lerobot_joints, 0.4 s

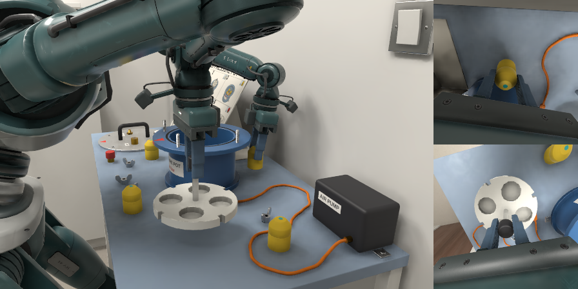R joints 116 48 -115 139 -82 74 -95, 291 -159 145, 0 0 -100, -2 100 0, 25. L joints 94 10 -113 62 -70 80 -143, 532 71 68, -15 3 -99, -17 -98 -1, 39. Torso joints 368. Base. Camera 113 -754 402, 33 89 -32, 94 -35 0
{"right_j1.pos": 116.2, "right_j2.pos": 47.5, "right_j3.pos": -114.7, "right_j4.pos": 139.0, "right_j5.pos": -81.8, "right_j6.pos": 74.1, "right_j7.pos": -94.6, "right_grip.pos": 23, "left_j1.pos": 94.3, "left_j2.pos": 10.4, "left_j3.pos": -112.9, "left_j4.pos": 62.1, "left_j5.pos": -70.1, "left_j6.pos": 79.9, "left_j7.pos": -142.7, "left_grip.pos": 35, "t1.pos": 367.9, "forward.pos": 0.0, "left.pos": 0.0, "turn_left.pos": 0.0}

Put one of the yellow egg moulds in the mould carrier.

{"right_j1.pos": 124.1, "right_j2.pos": 41.1, "right_j3.pos": -106.4, "right_j4.pos": 131.9, "right_j5.pos": -66.4, "right_j6.pos": 79.2, "right_j7.pos": -94.1, "right_grip.pos": 15, "left_j1.pos": 102.2, "left_j2.pos": 9.0, "left_j3.pos": -108.5, "left_j4.pos": 57.0, "left_j5.pos": -66.0, "left_j6.pos": 90.6, "left_j7.pos": -145.4, "left_grip.pos": 31, "t1.pos": 369.0, "forward.pos": -0.3, "left.pos": -0.1, "turn_left.pos": 0.0}
